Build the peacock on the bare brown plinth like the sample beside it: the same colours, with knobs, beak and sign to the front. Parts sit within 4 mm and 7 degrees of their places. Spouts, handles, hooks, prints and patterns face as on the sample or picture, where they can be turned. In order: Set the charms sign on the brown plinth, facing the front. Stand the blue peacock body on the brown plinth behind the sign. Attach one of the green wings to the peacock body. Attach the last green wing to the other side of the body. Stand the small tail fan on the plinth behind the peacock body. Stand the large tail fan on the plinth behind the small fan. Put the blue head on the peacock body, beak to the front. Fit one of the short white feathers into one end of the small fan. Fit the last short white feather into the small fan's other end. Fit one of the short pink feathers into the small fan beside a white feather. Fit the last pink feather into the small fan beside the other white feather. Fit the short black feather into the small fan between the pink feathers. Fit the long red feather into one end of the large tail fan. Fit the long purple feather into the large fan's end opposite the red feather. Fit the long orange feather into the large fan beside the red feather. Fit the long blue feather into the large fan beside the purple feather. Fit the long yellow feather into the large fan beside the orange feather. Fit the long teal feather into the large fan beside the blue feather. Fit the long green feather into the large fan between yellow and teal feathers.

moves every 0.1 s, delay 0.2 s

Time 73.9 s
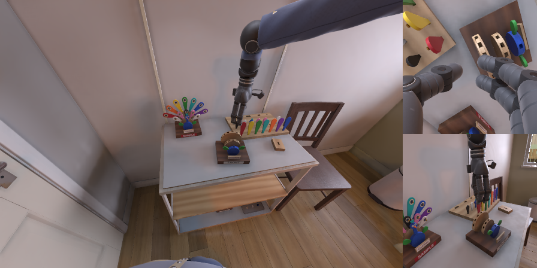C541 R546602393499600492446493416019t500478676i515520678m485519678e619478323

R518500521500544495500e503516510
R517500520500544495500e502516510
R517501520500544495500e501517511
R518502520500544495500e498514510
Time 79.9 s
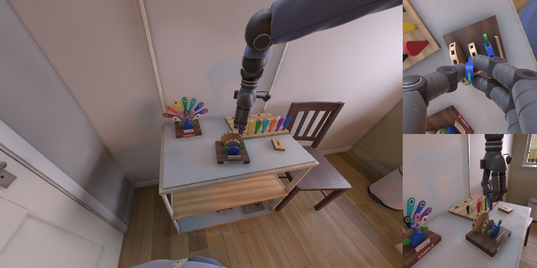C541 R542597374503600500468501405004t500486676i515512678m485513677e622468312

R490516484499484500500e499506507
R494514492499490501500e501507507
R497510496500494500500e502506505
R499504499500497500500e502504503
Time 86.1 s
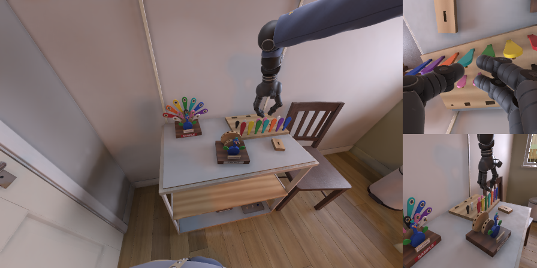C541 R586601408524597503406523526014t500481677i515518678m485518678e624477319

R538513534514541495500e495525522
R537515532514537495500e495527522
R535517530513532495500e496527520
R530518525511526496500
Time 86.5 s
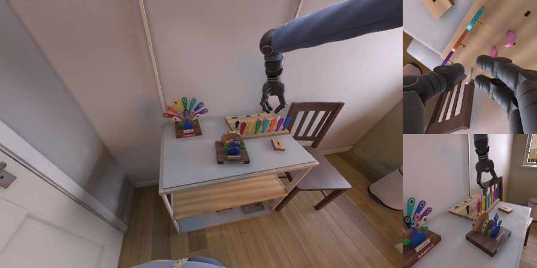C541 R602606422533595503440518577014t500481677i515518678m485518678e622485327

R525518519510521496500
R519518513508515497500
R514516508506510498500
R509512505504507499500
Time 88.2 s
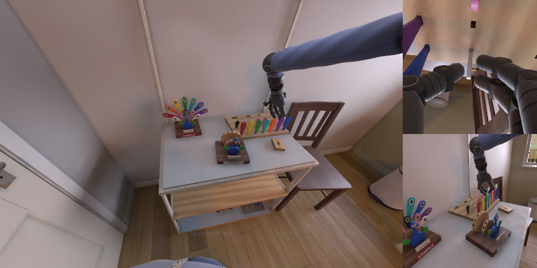C541 R622627434540591504481504598014t500481677i515518678m485517678e623505337

R500497498505500501500t500505500i500495500m500495500
R499498498505499501500t500505500i500495500m500495500
Rt500501500i500499500m500499500
R498499499501500500500t500506497i500495498m500495498
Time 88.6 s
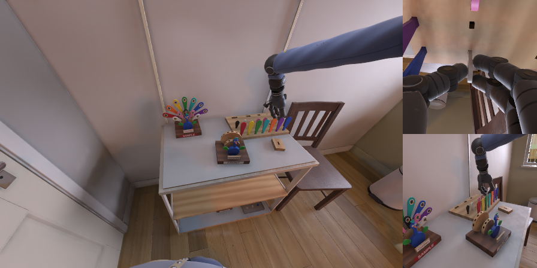C541 R622627434539592507481500598004t500486677i515513678m485513678e626504335

Rt500512494i500491495m500491495
Rt500516492i500488494m500488494
hold
Ri500488495m500488495
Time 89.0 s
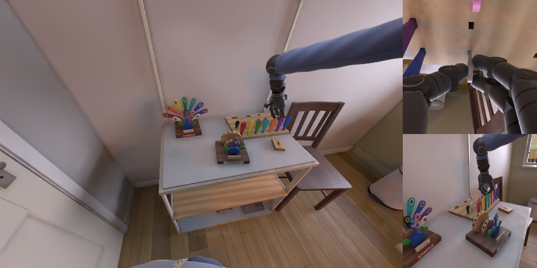C541 R622628434539592510481497598001t500488676i515511678m485511678e628504334

R499494499
R500489499
R500483499500499500500
R499478499499498499500
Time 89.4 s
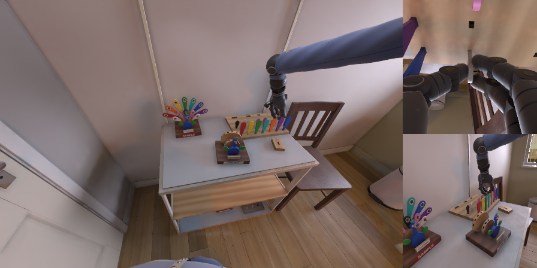C541 R622627434539592510481497598000t500488676i515511678m485511678e628504333

R495470498498495499500e492485498
R489463495496491498500
R480460490493486497500
R469462485490481496500
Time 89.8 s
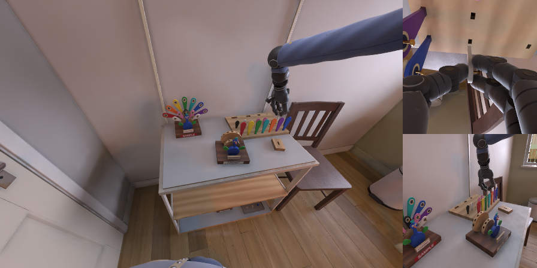C541 R620615433539591510474500596000t500488676i515511678m485511678e626496330

R461467481488478495500e475474499
R457473479487476495500e472475500
R454478478485473495500e468475502
R452482477484472495500e458469501
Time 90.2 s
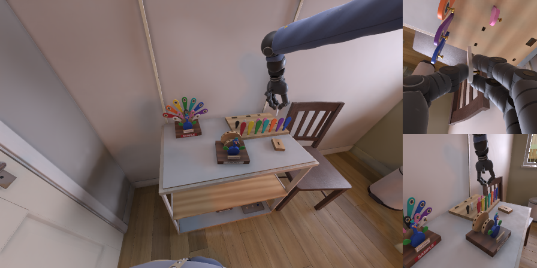C541 R606601426542590509446517583000t500488676i515511678m485511678e618484328

R451486477483470495500e454469501
R450488476482469494500e457477502
R451491476481469495500e461485504
R450494476480468495500e461487504
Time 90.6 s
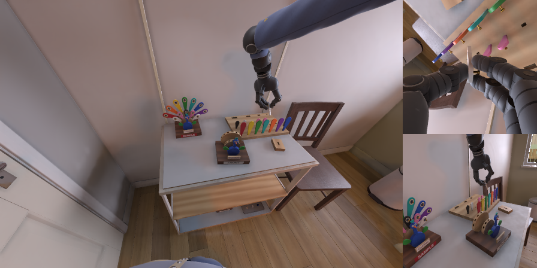C541 R587596417546589507420538547000t500488676i515511678m485511678e601472328

R450497476479468496500e459489505
R449497476479468496500e458490505
R449499476479467496500e457492504
R449501476479467496500e456494504
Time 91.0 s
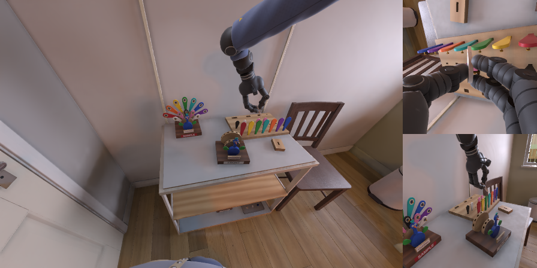C541 R567594407549587504413549494000t500488676i515511678m485511678e584465328

R449503475478468496500e446490500
R450505475478469497500e438487495
R450507474478471497500e442492496
R451508474479472497500e451500499
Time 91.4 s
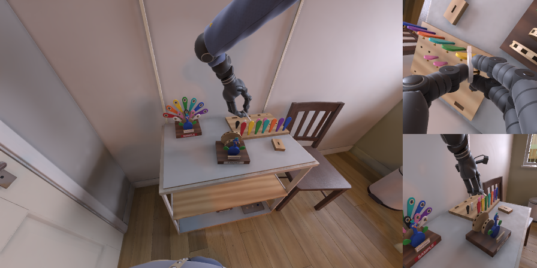C541 R546596397553585502432544441000t500488676i515511678m485511678e562460326

R452511475480473498500e456504502
R453514475481474498500e457506502
R455516475482477499500e461510504
R458519475484480499500e470516509
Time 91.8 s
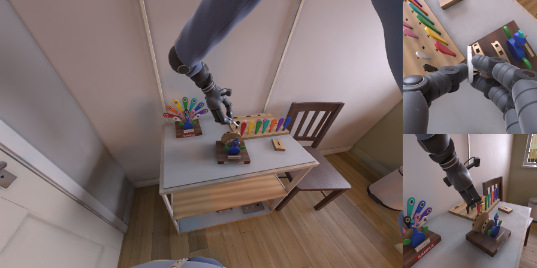C541 R529599387556583500460527413000t500488676i515511678m485511678e547459326

R466520478486483499500
R475523480489487499500
R486522484491490500500
R497520489494493500500
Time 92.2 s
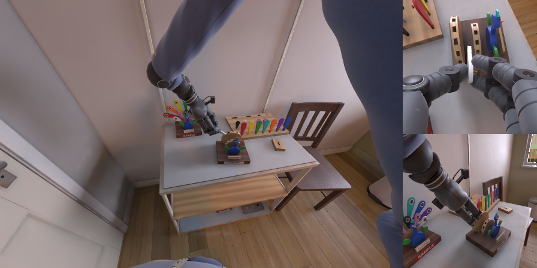C541 R513609377558581497489505401000t500488676i515511678m485511678e530465328

R505516493496495500500
R507510496497496500500
R506503498
R503500499
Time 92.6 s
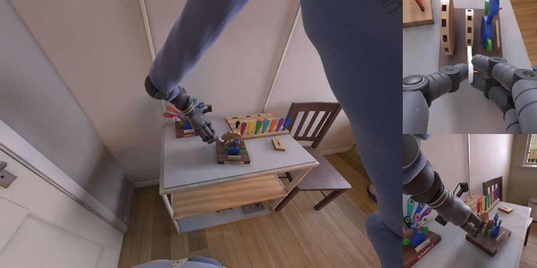C541 R513616373559581497497498400000t500488676i515511678m485511678e529469331

hold
hold
hold
hold
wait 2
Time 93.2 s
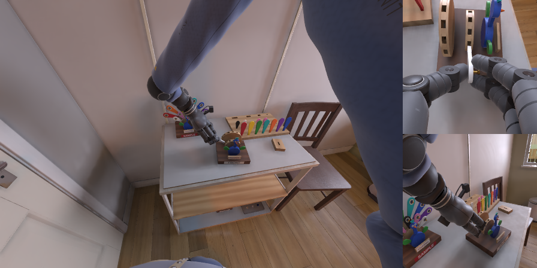C541 R514616373559581497498497400000t500488676i515511678m485511678e530469331

R502500500498499500500
R505501500496499499500
R505502500496499499500
R503501499
R502500499
R502500499
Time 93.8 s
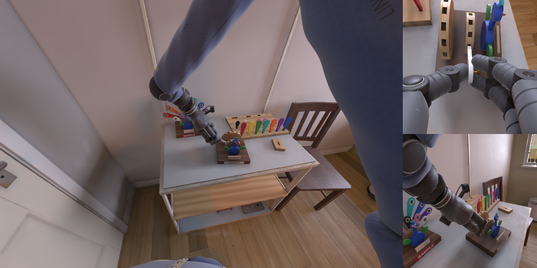C541 R516617374559580494499493400000t500488676i515511678m485511678e530470332

R503501499
R503501499
hold
hold
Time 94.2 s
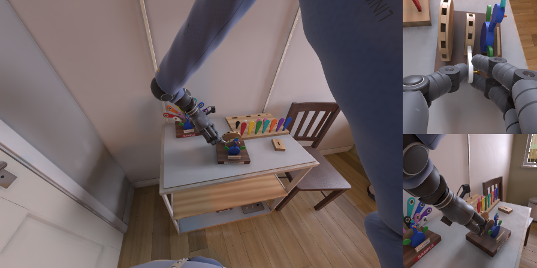C541 R517618374559580494499493400000t500488676i515511678m485511678e531470332

hold
R504500499501500501500
R508501499501501503500
R510502500
R509503500
